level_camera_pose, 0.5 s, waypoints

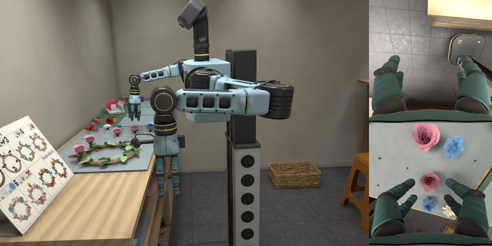R -316 405 1768, -10 99 -4, -34 0 94, 57, tips 19 -37 131, 19 36 131, -19 37 131, -19 -36 131. L -59 354 765, 0 100 0, -5 0 100, 112, tips 19 66 131, 19 -66 131, -19 -66 131, -19 66 131. Base. Camera 513, -1 25 97, 100 5 0
R421601692490599496466500594057t500500500i500500500m500500500r500500500 L485588441500600500495500600112t500500500i500500500m500500500r500500500 B500500500

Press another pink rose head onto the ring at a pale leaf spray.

R421604692490599496466500594057t500499500i500501500m500501500r500500501 L485589441500600500495500600112
